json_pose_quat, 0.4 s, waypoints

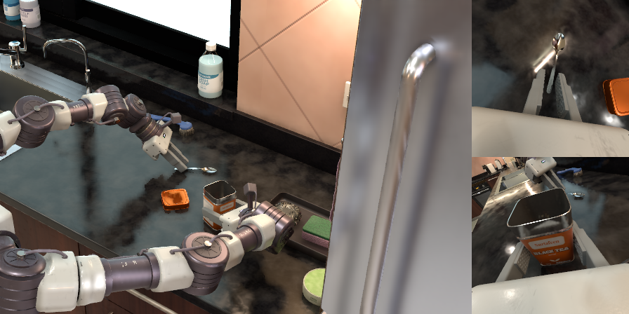R 701 -126 41, 20 94 -28, 98 -21 0, 64. L 802 81 6, 39 -54 -74, -81 -59 0, 21. Camera -443 -1123 1246, 63 52 -57, 65 -76 3
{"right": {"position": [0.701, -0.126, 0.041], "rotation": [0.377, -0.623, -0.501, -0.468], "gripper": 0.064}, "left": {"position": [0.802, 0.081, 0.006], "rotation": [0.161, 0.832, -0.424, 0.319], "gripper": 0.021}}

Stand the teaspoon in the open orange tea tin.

{"right": {"position": [0.701, -0.127, 0.041], "rotation": [0.378, -0.624, -0.499, -0.467], "gripper": 0.055}, "left": {"position": [0.799, 0.081, 0.006]}}
